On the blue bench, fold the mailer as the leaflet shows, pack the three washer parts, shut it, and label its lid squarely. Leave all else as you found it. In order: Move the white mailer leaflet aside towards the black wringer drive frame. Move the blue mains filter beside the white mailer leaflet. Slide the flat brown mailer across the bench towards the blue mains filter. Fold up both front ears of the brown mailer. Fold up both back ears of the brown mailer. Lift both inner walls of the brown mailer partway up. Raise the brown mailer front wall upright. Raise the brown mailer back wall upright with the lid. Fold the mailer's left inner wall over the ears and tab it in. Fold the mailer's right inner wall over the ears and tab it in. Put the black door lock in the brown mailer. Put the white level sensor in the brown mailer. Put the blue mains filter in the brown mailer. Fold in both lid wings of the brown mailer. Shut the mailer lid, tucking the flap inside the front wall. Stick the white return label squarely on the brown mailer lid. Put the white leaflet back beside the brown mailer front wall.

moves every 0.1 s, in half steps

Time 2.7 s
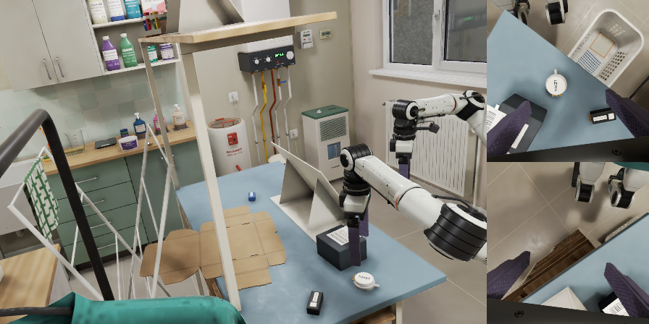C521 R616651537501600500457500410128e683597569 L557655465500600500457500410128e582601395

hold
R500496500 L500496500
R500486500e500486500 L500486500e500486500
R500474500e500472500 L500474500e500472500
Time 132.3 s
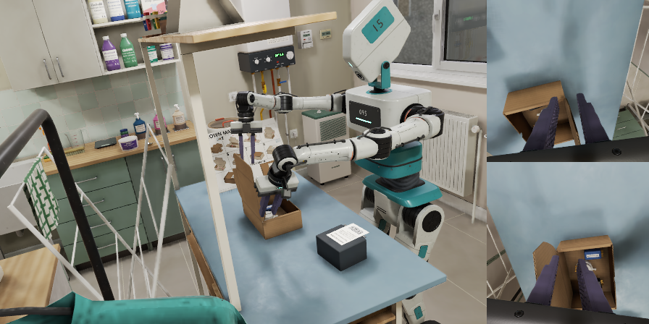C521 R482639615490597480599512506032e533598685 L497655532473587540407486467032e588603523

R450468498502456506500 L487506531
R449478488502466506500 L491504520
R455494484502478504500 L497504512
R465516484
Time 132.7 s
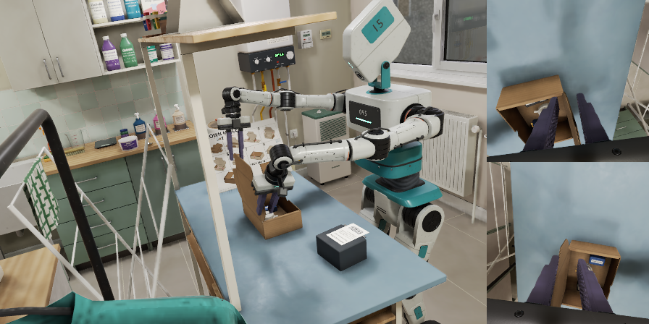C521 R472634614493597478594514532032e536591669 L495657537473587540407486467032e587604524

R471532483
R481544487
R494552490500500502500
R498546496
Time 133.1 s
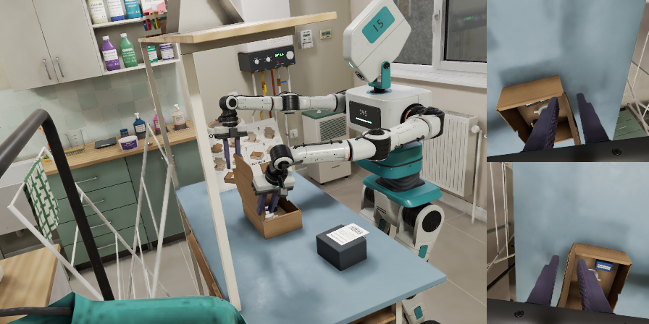C521 R468643611493597479593514533032e537595662 L495657537472587540407486467032e587604524

R500532498
R502516498
hold
R500500500
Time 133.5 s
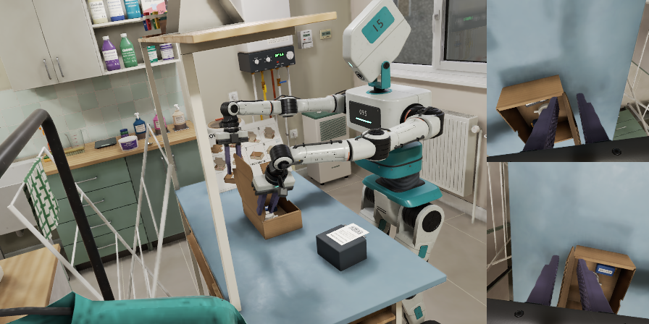C521 R468648610492597479593515533032e535598665 L495657537472587540407486467032e587604524

hold
R502500500500500500468 L500500500500500500468
R508500502 L506500502
R518500505 L512500505e523494475
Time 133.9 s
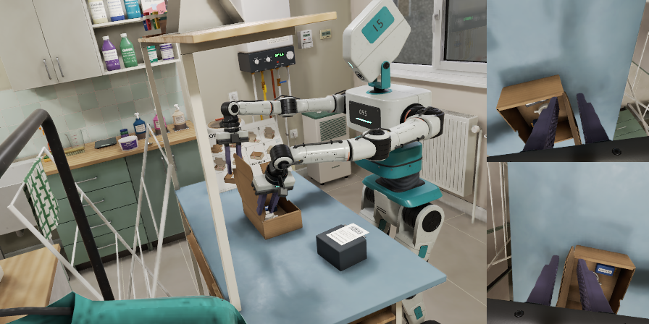C521 R470648611492597479593515533032e534599670 L496657537472587540407486467032e589604521

R522500509500506500500 L516500505500494500500e529494467
R524502509498512500500e492510552 L520502507502488500500e538498460
R524504507496530498500 L522504509504470502500
R522500505492548496500 L521504511506450504500
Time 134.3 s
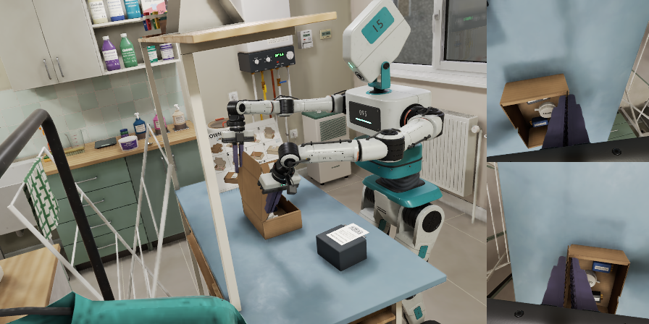C521 R474648612489597479597515521003e533601679 L499657539467587537412485456002e597603513

R526504503490562494500 L525506517508438504500
R528504499490570494500 L525504521510432502500
R526504495490570494500 L521504525512432501500e537472478
R524504493490568494500 L517504527512434501500
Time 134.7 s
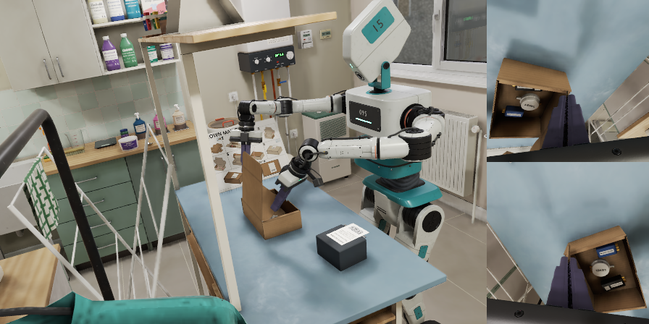C521 R480649612481596479595513471002e533604688 L504658543449583522445487418002e610600504

R524504491490566496500e500498510 L513504529510436502500
R521504487490566496500e500496502 L511504532510436504500e486498509
R521504485490566498500e500498492 L509506532510436504500e473526513
R521506483486566501500 L503506530510434508500e459526524
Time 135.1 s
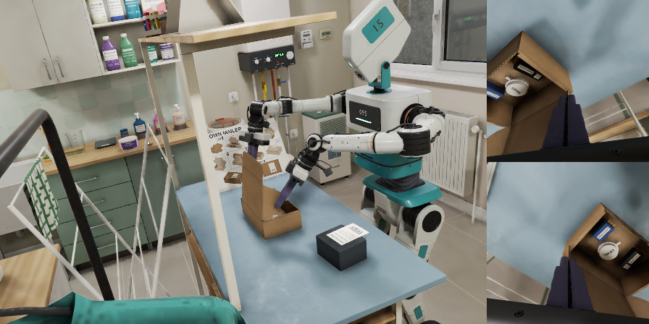C521 R485650609472595483569507428002e533603688 L507659550440580499491493401002e608599505

R521506483484564505500 L501508530511434512500
R523510485482556511500 L503512526507444518500
R524516491481544519500 L507516520503458524500
R524520499483526525500 L511522514499474528500
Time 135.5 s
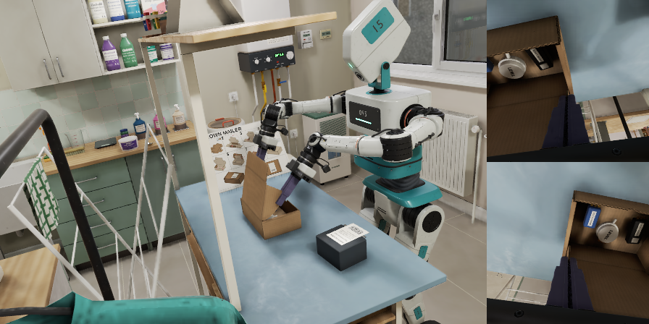C521 R490652606457589485534500406002e533606689 L508661555433570477533500406002e598603512

R522524505485512529500 L512524507493488530500
R520526507487506531500 L512524503491496528500
R518526507489502531500 L510524502491498528500
R514522507491502526500e505518522 L508522502493498524500e496530504
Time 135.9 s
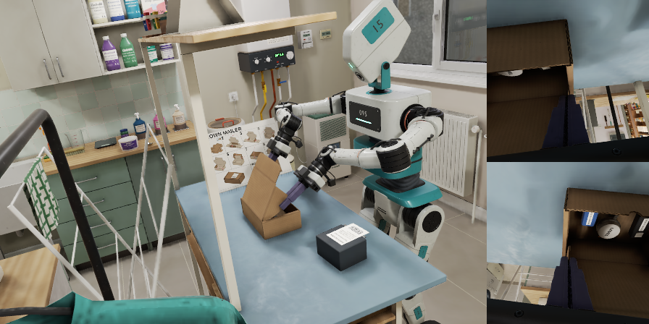C521 R495657607437575479530497404002e534612697 L510666557419550469537503407002e597612513

R510518506493502520500 L506516502495498518500
R504510502496500510500 L504510500496498510500
hold
R500500500500502500500
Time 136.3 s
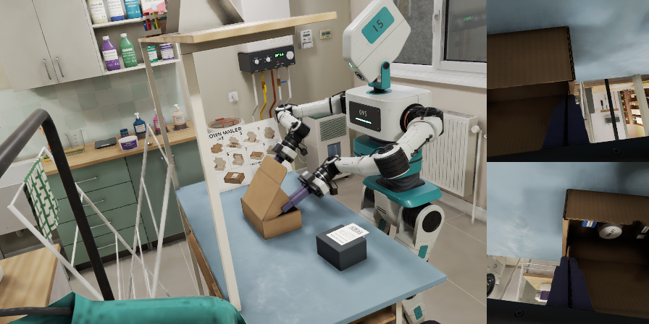C521 R497660608431568476530497405002e534615699 L511668557415541467537503407003e596616514

hold
hold
R498500500500502500514
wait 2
R500500502
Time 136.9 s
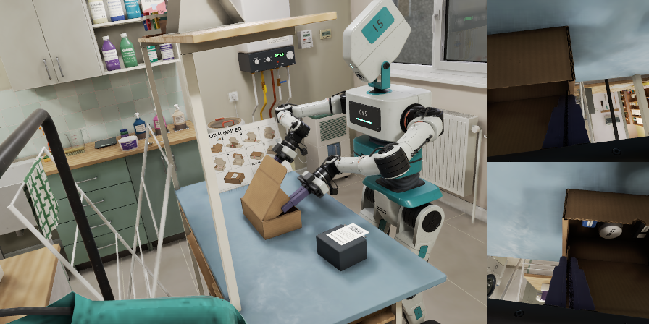C521 R497660608430568476529497404015e534615699 L511668557415541467537503407003e596616514

hold
hold
hold
R506490502
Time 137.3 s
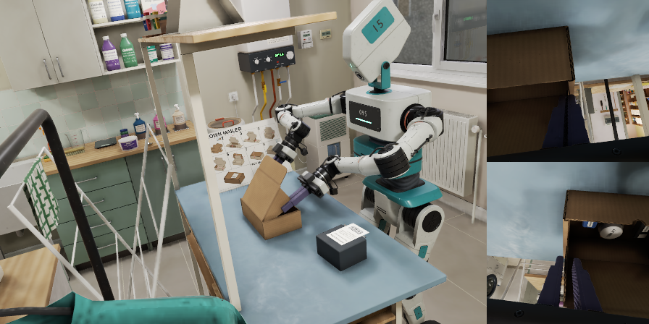C521 R497660608430568477529497404016e534615698 L511668557415541467537503407002e596616514

R514476505
R516464507
R516458507
R512454509
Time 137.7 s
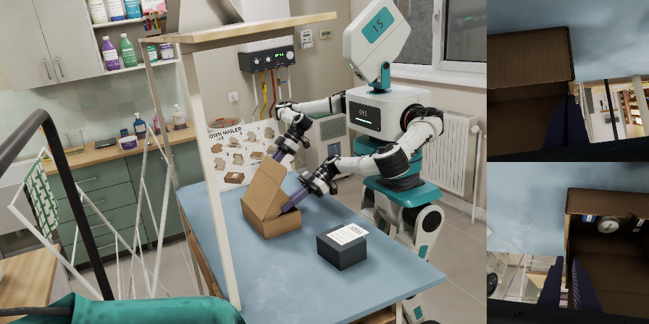C521 R500651610430568476529496404016e534612699 L511668557415541467537503407002e596616514

R509450512502498500500
R503448514510486498500e505464522 Le502500498
R497450514520470495500e510454534
R493450514526458495500
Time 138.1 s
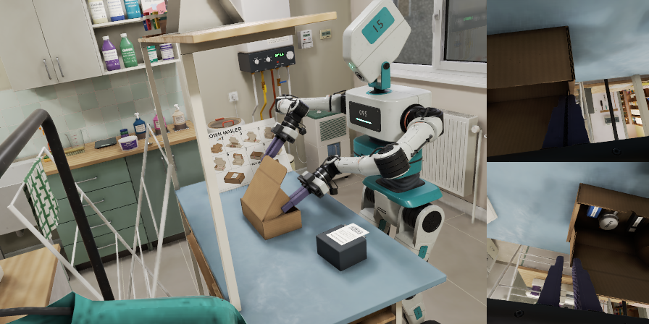C521 R501640613436572473544505410016e535604704 L511668557415541467537503407002e596616514

R491450514530452493500
R488450505532448491500
R486452491534446492540
R483464473536444492540
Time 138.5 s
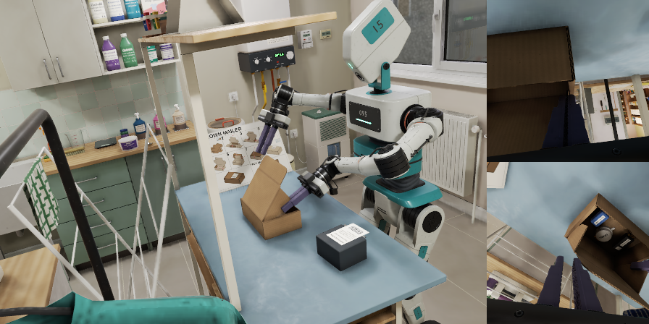C521 R498629612452582469576521438016e537596706 L511668557415541467538503407002e596616514

R482476461538442492540
R484484453536442492540
R484488451536442492540
R488496451536444492500
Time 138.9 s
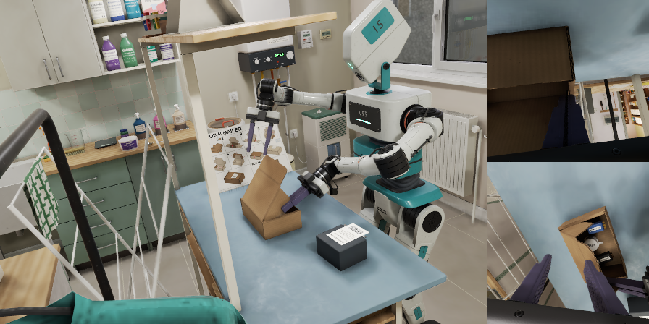C521 R494626602471593477595525483063e535590688 L511668557415541467538503407002e596616514

R494502448534446494500
R502512452532450495500
R510520456528454495500
R514524463522464497500
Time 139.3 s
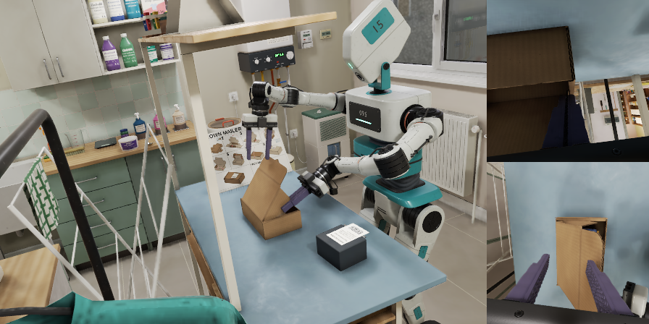C521 R496629591483598490595519525063e538587664 L511668557415541467538503407002e596616514

R515522471516476499500e516496451
R519526487508488500500
R526532503502496500500
R527542511
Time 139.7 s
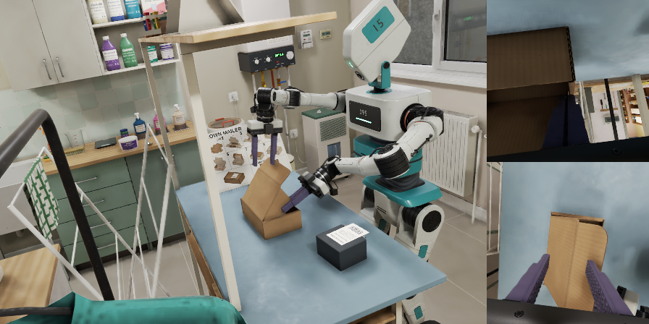C521 R501635590484599494593517534063e539588660 L511668557415540467537503407002e596616514

R522550509
R516556507
R514560505
R506560504
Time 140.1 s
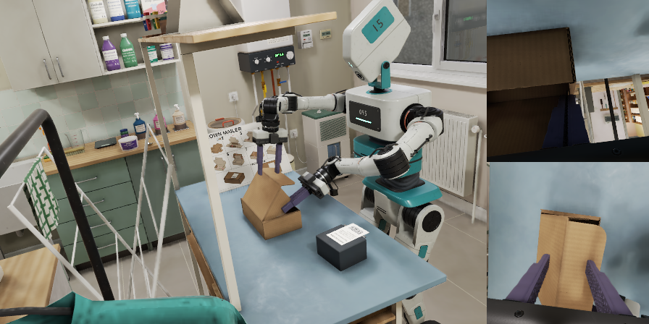C521 R504647591484598494593517533063e535595666 L511668557415540467537503407002e596616514

R494556500
R480550495
R470542491500500500479 L498498500
R474530491498500508500e500508498
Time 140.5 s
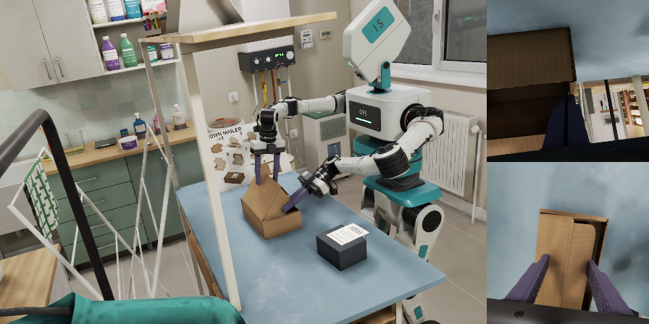C521 R500655589484599494593517534064e535599664 L511668557415542467537503407002e596616514

R482516495495500516500e495502518
R490506498495502514500e495502518
Re498500510
hold
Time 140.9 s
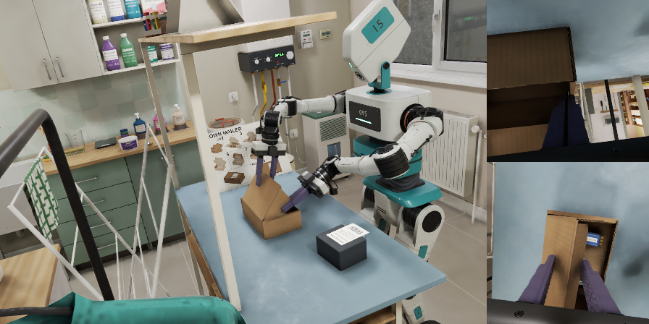C521 R498656589476597492591526533044e535599666 L511668557415542467537503407002e596616514

hold
hold
hold
L500500500500500500516
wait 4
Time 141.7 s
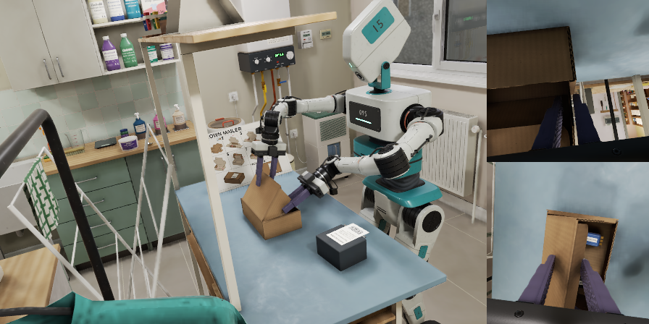C521 R498656589476597492591526533044e535599666 L511668557415542467537503407018e596616514

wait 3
L500500500
hold
L510498504
R502504500500500498500 L522496507
L541494514500502498500
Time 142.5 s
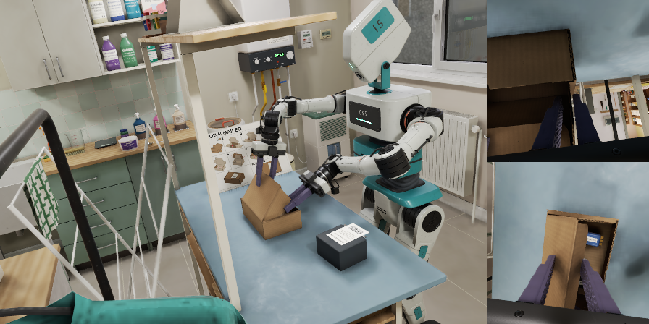C521 R498656589476597492591526533044e535599666 L513667558415542467537503407018e597616514

L559492519500504494500e508490492
R502506502498500504500 L564490495499506482500
R504510504496500510500 L560488461497510472516
R508518506493502520500 L553480438494514464500
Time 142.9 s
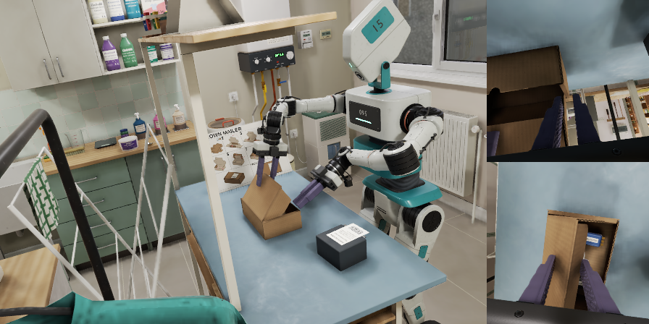C521 R499656589472595490590530533043e534599669 L526665556419552471532497405018e604611507

R514530507489502531500 L547472426494516458500e601430441
R516540509486500539500 L537472426496518454500e598430456
R516544509486500541500 L529474435496520452500
R512542507486500537500 L518478453496518456500
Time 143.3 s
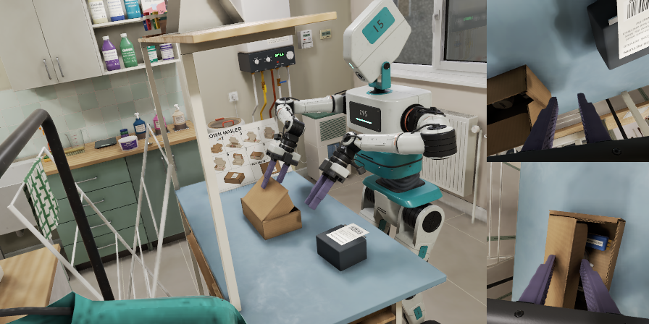C521 R503664590443580480575560527043e533604679 L536658539440577480513485402034e626595497

R508540506487500531500 L511486471496516462500
R504530504493500520500 L505494486497510476500
R502522504496500510525 L502500496500504490500
R504514504505502488500
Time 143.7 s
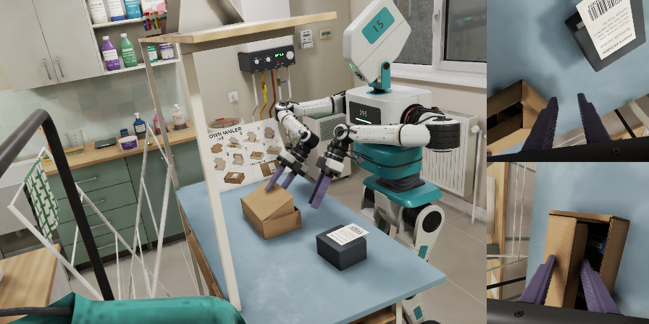C521 R504669591433570476566571524045e532607679 L537657537450585483504482402034e625593498

R508508506514502461500
R510498504518500449500
R514496505518500447500 L500500500
R516494505518500449500e505482470
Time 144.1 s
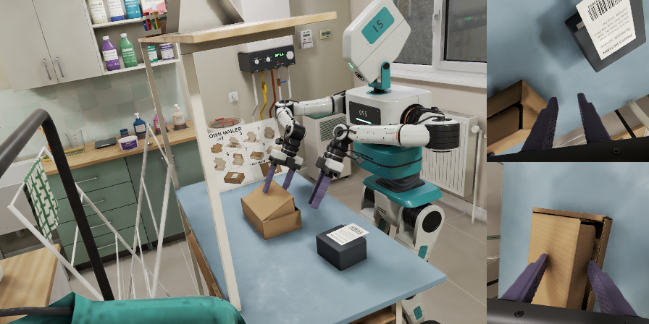C521 R506668592459590485584544531069e533605677 L537657537450585482505482402034e625593498

R518498505518500449514
R520504505514500461500
R518508505507500480500
R516512503
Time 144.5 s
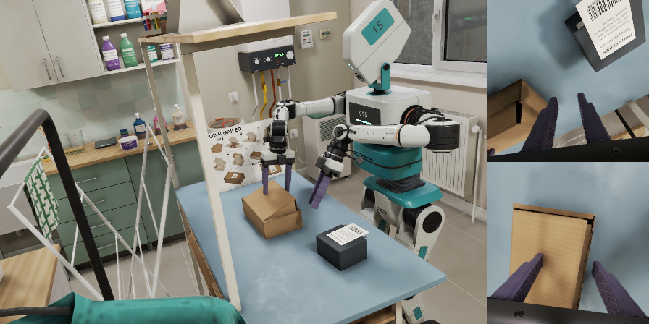C521 R509668593485599494593516534084e534604670 L537657537450585482505482402034e625594498

R508508504502500498500
hold
hold
hold
R510516502498502504500
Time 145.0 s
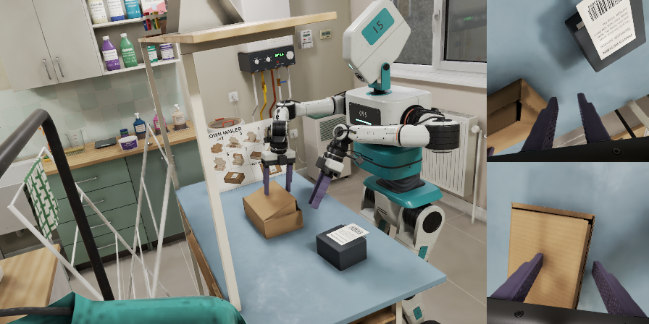C521 R510668593485599495593515534084e534604670 L537657537450585482505482402034e625594498

R514526503497502512500
R512532503495502514500
R506534502495500514500
R504532502497500512500
